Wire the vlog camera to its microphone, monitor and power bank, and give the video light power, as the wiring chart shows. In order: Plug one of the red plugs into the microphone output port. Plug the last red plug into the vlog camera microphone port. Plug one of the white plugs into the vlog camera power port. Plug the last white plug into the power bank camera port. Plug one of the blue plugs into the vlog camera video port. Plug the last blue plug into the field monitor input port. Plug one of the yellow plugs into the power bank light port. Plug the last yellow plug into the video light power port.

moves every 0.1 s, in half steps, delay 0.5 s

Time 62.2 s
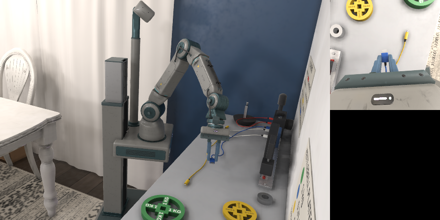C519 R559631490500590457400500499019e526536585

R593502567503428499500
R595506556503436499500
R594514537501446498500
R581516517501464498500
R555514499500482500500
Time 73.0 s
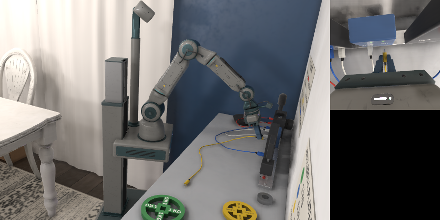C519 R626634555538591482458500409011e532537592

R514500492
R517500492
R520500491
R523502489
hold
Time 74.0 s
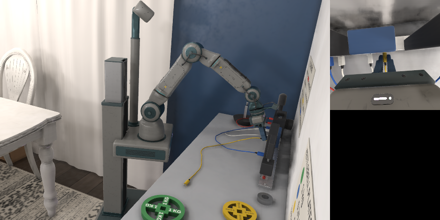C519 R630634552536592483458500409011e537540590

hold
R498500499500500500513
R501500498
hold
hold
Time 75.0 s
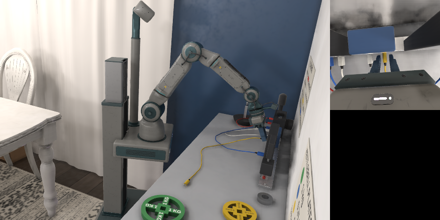C519 R631634552539590482458500409024e536540590

R449458492500514500500
R425460470499526502500
R407476442499540502500
R399492423500548500500
R398504411500554500500
R397506408499556502500
R399508409499556502500
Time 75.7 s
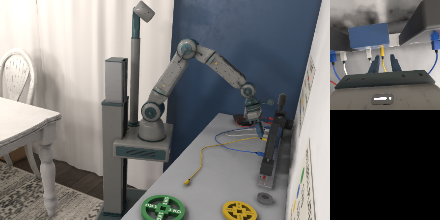C519 R618627549536590477447500416031e527535593

R397508408499556502500
R396508410500556500500
R398506411500556500500
R398508411499556502500
R398508411499556502500
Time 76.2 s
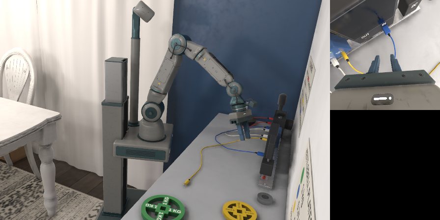C519 R595628528523591464416500446031e519532594

R397508412499556502500
R397506412499556502500
R397506415499554502500
R399508416498554499500
R407512423500550500500
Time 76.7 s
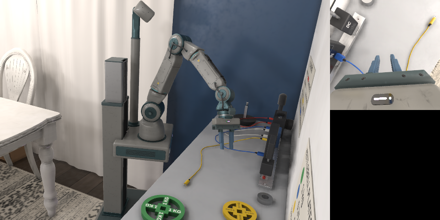C519 R566630503501591458400500498031e521533590

R421516434499542502500
R446520455499530502500
R468520475498518499500
R487512490
R495504497
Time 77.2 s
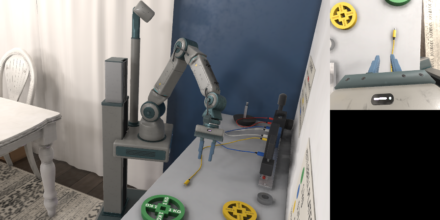C519 R542632483483591462409500541031e528538579

hold
hold
R493520489502496501497
R485538479502492501500
R481550474500492500500
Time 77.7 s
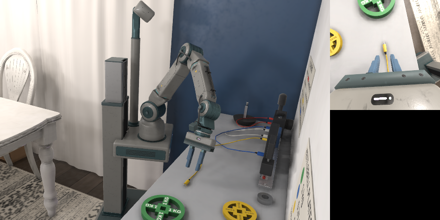C519 R534636476477591464416500554031e532542573

R483544478498494499500
R489530484
R492516490
R494508494
R496506495
R497506493
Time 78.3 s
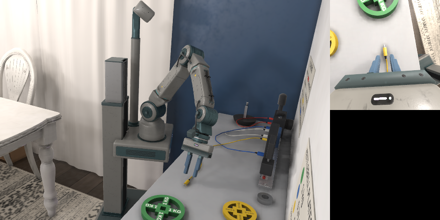C519 R531644472479591463413500550028e533545567

R496506495
hold
hold
R496506495501500503473
hold
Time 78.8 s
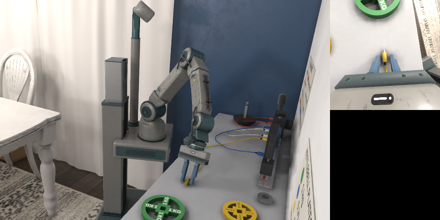C519 R530647470479591463413500550027e534546565

hold
hold
R497496498
R497478498
R509448501500494500500
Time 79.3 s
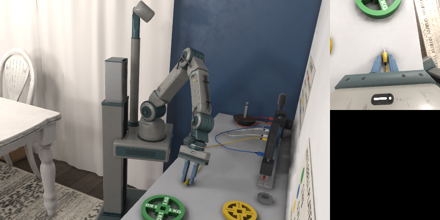C519 R530647470479591463413500549011e533546564

R527420510500480500500
R549422519500462500500
R572452528500442500500
R588480536501430498500
R593496539501424498500
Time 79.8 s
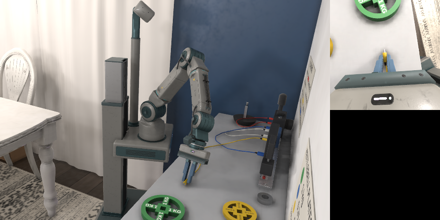C519 R529642469479591463412499548011e532545566

R593498539501424498500
R591500540501426498500
R591500540501426498500
R591502543501424498500
R594502542501424498500
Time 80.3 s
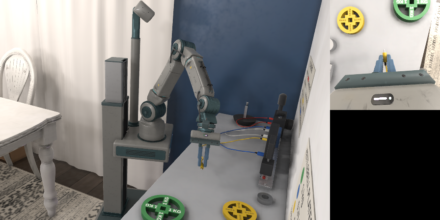C519 R548631477500591458400500499011e521537574

R594502542501426498500
R597506534501432498500
R599512522501440498500
R587516507501458498500
R560516495500480500500
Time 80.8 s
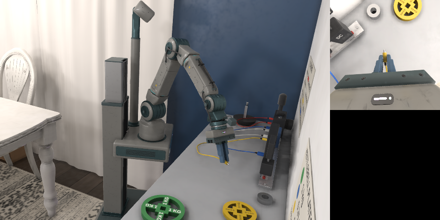C519 R572631488526591467423500437011e515535572

R533510492500494500500
hold
R504502498
hold
R500500500
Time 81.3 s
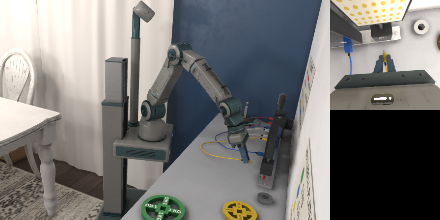C519 R594634492538591482457500410011e520541562

hold
hold
hold
R503500495
R509500489
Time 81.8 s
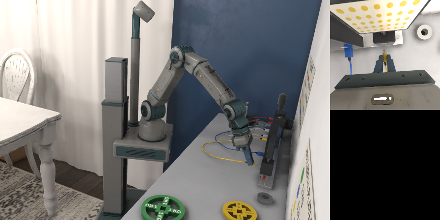C519 R595635491538591482457500410011e521542561

R514500490
R514500492
R514500492
R514500492
R514500492
R517500492
R521500489
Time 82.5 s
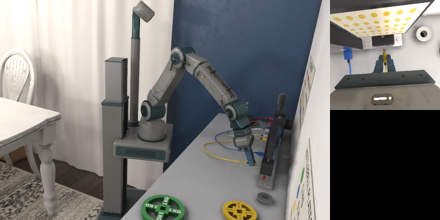C519 R597634490538591482457500410011e523544559

R523500489
hold
hold
R505500496
R497502501
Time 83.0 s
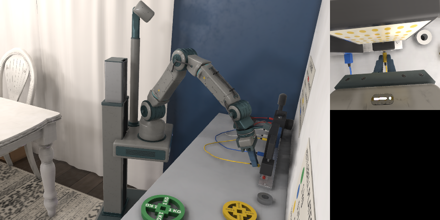C519 R599634489537591483457500410011e525545558

R494500501
hold
R496500502500500500500
hold
hold
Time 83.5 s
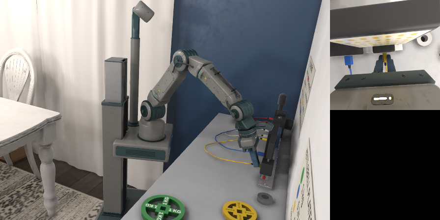C519 R600634488537591483457500410011e525545558

R499500502502500501514
R502500501
R503500499
hold
hold
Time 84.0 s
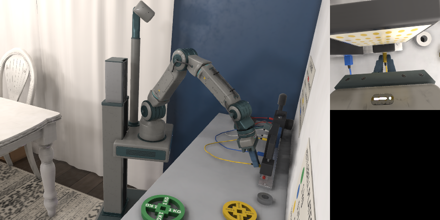C519 R600634488539590481457500410011e525545558

hold
hold
hold
R491486504
R478468510500500500540
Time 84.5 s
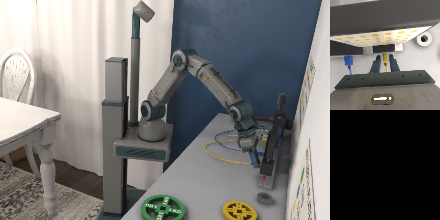C519 R600635488538591482457500410025e525545558

R460446520499500502540
R443432528501500506540
R424422535505500510526
R414420541508500514500
R416426540508500517500
R426438536508500517500
R444456526508500514500
R463472517
